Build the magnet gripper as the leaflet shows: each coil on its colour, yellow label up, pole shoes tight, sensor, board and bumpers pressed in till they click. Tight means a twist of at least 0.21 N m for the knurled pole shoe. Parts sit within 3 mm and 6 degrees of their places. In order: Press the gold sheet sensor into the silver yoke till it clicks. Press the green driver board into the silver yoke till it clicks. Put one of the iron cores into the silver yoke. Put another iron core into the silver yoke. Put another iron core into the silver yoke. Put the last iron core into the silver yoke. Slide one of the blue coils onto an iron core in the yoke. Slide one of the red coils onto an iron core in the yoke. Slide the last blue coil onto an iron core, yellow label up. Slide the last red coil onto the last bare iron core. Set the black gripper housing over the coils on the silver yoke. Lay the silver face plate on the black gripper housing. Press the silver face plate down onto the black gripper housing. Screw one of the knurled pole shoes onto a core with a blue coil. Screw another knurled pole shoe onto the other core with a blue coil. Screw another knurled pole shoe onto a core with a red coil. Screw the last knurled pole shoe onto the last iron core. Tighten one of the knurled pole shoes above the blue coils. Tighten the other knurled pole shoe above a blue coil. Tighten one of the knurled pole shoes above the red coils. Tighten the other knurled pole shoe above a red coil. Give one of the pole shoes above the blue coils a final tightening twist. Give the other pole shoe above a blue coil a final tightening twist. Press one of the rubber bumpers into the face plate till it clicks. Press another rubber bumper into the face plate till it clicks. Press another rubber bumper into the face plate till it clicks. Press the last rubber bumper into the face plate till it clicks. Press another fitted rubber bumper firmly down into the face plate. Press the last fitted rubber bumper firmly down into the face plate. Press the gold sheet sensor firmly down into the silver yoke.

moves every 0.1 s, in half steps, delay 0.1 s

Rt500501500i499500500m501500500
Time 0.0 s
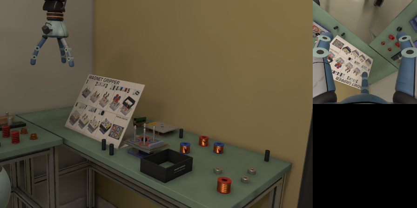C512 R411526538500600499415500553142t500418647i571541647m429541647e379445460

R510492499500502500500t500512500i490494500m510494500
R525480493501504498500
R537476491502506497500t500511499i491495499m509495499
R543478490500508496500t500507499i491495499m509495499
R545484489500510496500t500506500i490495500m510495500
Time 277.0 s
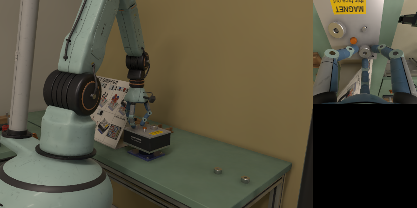C512 R487585545500600500411500454034t500475646i522513647m478513647e469454494

R500500500498398499500
R500500500500436500500
R500500500500476500500
hold
R500500500
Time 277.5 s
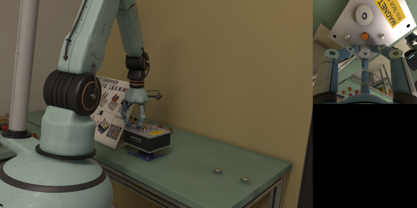C512 R487585545500600500453500412034t500475646i522513647m478513647e469454494

Rt500505500i496498500m505497500
hold
R500500500500502500500i496498500m505497500
Rt500505500i496497500
R500500500500504500500t500501500i500499500
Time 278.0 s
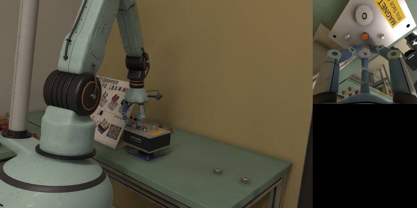C512 R487585545500600499452500412026t500479647i518511647m482511648e469454494

R500500500502506501500t500505498i494496497m508495496
R500500500502516501500t500509495i488493493m514491492
R501500498500552500500m513492493
R500500500500590500500i489494495
R500500500500608500500t500509496i489494495
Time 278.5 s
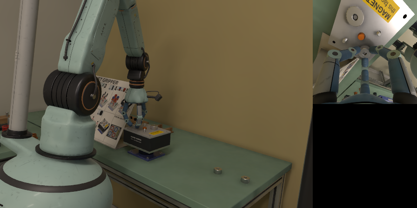C512 R487585545500600500422500437024t500480646i517510646m483510647e469454494

R500500500500610500500t500511496i487493494m514491493
R500500500499610502500t500512495i485492492m516490491
R502500501501610503500i484492492m517490491
R502500501502610501500
R500500500500610500500
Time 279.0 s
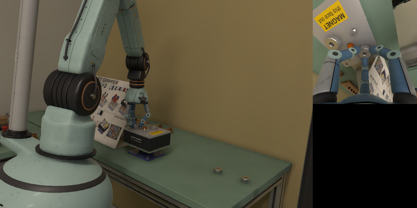C512 R487585545500600500407500536023t500481646i517510646m483510647e469454494

R500500500499610502500
R500502500501610503500
R500502500502610501500
R501500498500610500500
R500500500500610500500
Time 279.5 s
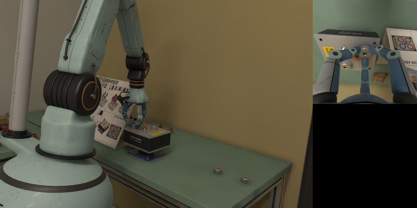C512 R487585545500600500484500599023t500481646i517510646m483510647e469454494

R500502500502610501500
R500502500501612503500
R500500500501612503500
R502500501500610500500
R500502500500610500500
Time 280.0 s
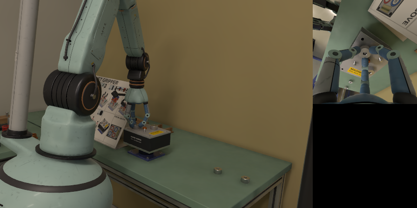C512 R487585545500600500578500563023t500480646i517510646m483510647e469454494

R500502500502608501500
R501500498502608501500
R500500500500612500500
R500502500500612500500
R502502501502610501500
